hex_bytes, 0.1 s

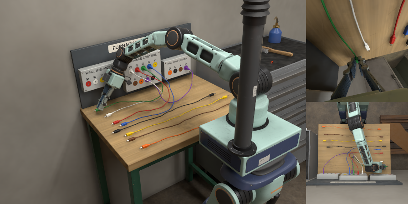R -309 740 1340, -50 82 -29, 50 0 -86, 11. Base. Camera 785, -3 48 88, 100 6 0

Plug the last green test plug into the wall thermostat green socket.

7C180379A87580089EFF3800800800
